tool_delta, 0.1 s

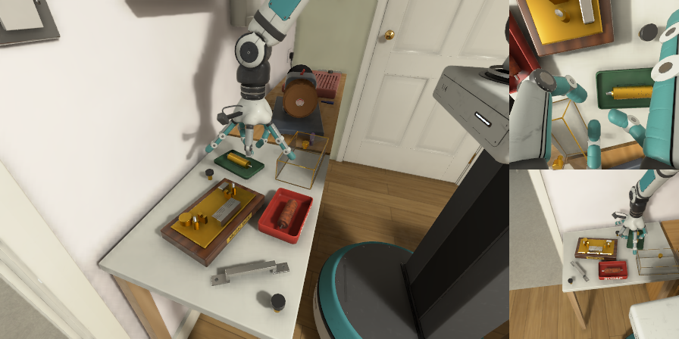R -1 347 568, 0 100 -5, 13 5 99, 38, tips 0 -28 133, 112 -37 130, 16 22 133, -16 22 133, -110 -36 132. Camera 443, 1 59 81, 100 -2 0

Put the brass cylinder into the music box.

R529540508501503535499t500501500i501500499m500499500r501499500l496499496
